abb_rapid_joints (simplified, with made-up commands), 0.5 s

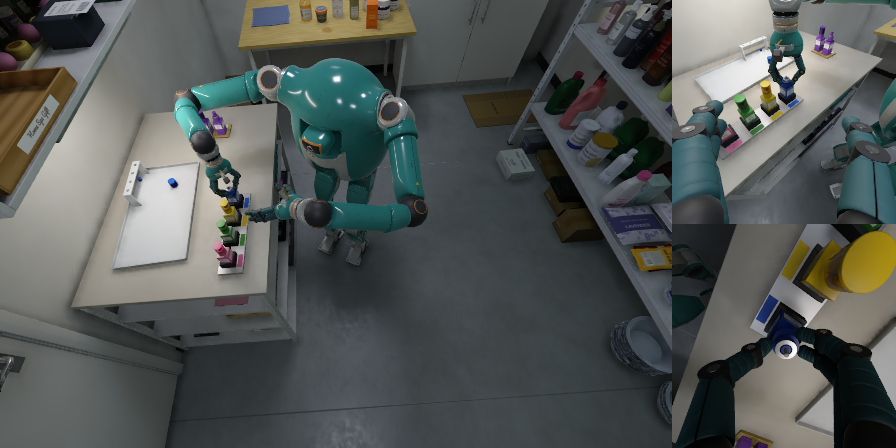R joints 66 73 -43 120 90 -98 84, 402 -259 957, 0 1 -100, 91 -41 -1, 26, tips 0 -21 145, 12 21 146, -12 22 147. L joints 71 47 -34 96 -62 70 -140, 459 -6 1097, -16 -87 -47, -97 22 -8, 126, tips 0 75 145, 12 -74 147, -12 -74 147. Torso joints 467. Base. Camera 853 464 1874, -45 -27 -85, -45 89 -5
T_ROB_R: MoveAbsJ [65.8,73.0,-42.6,119.6,89.8,-98.3,83.9], v10, fine, tool0;
T_ROB_R: g_MoveTo 25.7;
T_ROB_R: Set_thumb [0.0,-21.1,145.3];
T_ROB_R: Set_index [11.5,21.0,146.0];
T_ROB_R: Set_middle [-11.5,22.3,146.7];
T_ROB_L: MoveAbsJ [71.3,47.2,-34.2,96.3,-62.1,69.6,-140.3], v10, fine, tool0;
T_ROB_L: g_MoveTo 126.1;
T_ROB_L: Set_thumb [0.0,75.1,145.2];
T_ROB_L: Set_index [11.5,-74.0,146.6];
T_ROB_L: Set_middle [-11.5,-74.0,146.6];
Set_torso [466.6];
Set_base [0.0,0.0,0.0];

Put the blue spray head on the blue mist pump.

T_ROB_R: MoveAbsJ [65.8,73.0,-42.6,119.5,89.8,-98.2,83.9], v10, fine, tool0;
T_ROB_R: g_MoveTo 35.4;
T_ROB_R: Set_thumb [0.0,-26.8,145.3];
T_ROB_R: Set_index [11.5,26.1,146.0];
T_ROB_R: Set_middle [-11.5,25.5,146.7];
